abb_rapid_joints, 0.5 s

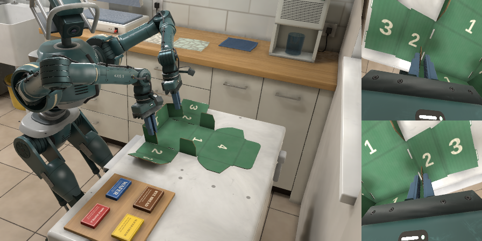R joints 126 27 -118 107 103 -68 85, 466 -98 66, 26 -2 -97, -20 -98 -4, 9. L joints 125 34 -118 110 100 -69 80, 469 131 68, 27 0 -96, 17 -98 4, 12. Torso joints 265. Base. Camera 959 -1081 748, -32 81 -50, 92 39 5
T_ROB_R: MoveAbsJ [125.6,27.2,-118.4,107.2,102.8,-68.5,84.9], vmax, fine, tool0;
T_ROB_R: g_MoveTo 9.4;
T_ROB_L: MoveAbsJ [125.1,34.1,-118.0,109.9,99.8,-69.4,80.4], vmax, fine, tool0;
T_ROB_L: g_MoveTo 11.8;
Set_torso [265.5];
Set_base [0.0,0.0,0.0];

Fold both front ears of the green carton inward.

T_ROB_R: MoveAbsJ [129.0,29.1,-115.8,108.7,106.2,-72.7,89.3], vmax, fine, tool0;
T_ROB_R: g_MoveTo 48.1;
T_ROB_L: MoveAbsJ [129.1,35.9,-116.3,111.2,104.0,-73.1,83.9], vmax, fine, tool0;
T_ROB_L: g_MoveTo 47.8;
Set_base [0.1,-0.2,0.0];
